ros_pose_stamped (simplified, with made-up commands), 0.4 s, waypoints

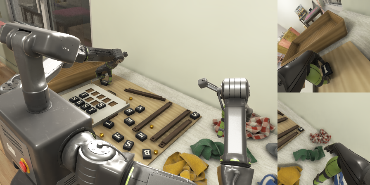R 481 -387 219, 0 0 -100, 100 0 0, 96, tips 15 -12 123, 21 106 124, 4 106 125, -13 107 122, -28 104 102. L 613 399 30, 0 -1 -100, 15 -99 1, 30, tips 15 -15 124, 15 -78 125, 6 -44 74, -10 -40 66, -21 -39 60. Base. Camera -211 -552 724, 66 54 -52, 66 -75 5
right_pose: {position: {x: 0.4808, y: -0.3871, z: 0.2187}, orientation: {x: -0.707, y: -0.707, z: 0.001, w: 0.001}}
right_gripper: {position: 0.0960}
right_thumb: {thumb_x: 0.0150, thumb_y: -0.0120, thumb_z: 0.1231}
right_index: {index_x: 0.0211, index_y: 0.1056, index_z: 0.1242}
right_middle: {middle_x: 0.0040, middle_y: 0.1063, middle_z: 0.1253}
right_ring: {ring_x: -0.0125, ring_y: 0.1067, ring_z: 0.1216}
right_little: {little_x: -0.0281, little_y: 0.1044, little_z: 0.1022}
left_pose: {position: {x: 0.6135, y: 0.3994, z: 0.0303}, orientation: {x: 0.997, y: 0.077, z: -0.003, w: 0.003}}
left_gripper: {position: 0.0301}
left_thumb: {thumb_x: 0.0149, thumb_y: -0.0154, thumb_z: 0.1242}
left_index: {index_x: 0.0149, index_y: -0.0775, index_z: 0.1251}
left_middle: {middle_x: 0.0061, middle_y: -0.0436, middle_z: 0.0741}
left_ring: {ring_x: -0.0095, ring_y: -0.0402, ring_z: 0.0658}
left_little: {little_x: -0.0212, little_y: -0.0388, little_z: 0.0595}
base: {forward: 0.0000, left: 0.0000, turn_left: 0.000}

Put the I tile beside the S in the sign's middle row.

right_pose: {position: {x: 0.4811, y: -0.3871, z: 0.2186}, orientation: {x: -0.707, y: -0.707, z: 0.001, w: 0.001}}
left_pose: {position: {x: 0.6134, y: 0.3989, z: 0.0304}, orientation: {x: 0.997, y: 0.074, z: -0.002, w: 0.002}}
left_gripper: {position: 0.0095}
left_thumb: {thumb_x: 0.0161, thumb_y: -0.0257, thumb_z: 0.1234}
left_index: {index_x: 0.0160, index_y: -0.0663, index_z: 0.1243}
left_middle: {middle_x: 0.0061, middle_y: -0.0435, middle_z: 0.0717}
left_ring: {ring_x: -0.0095, ring_y: -0.0402, ring_z: 0.0649}
left_little: {little_x: -0.0214, little_y: -0.0396, little_z: 0.0577}
base: {forward: -0.0004, left: -0.0005, turn_left: 0.000}
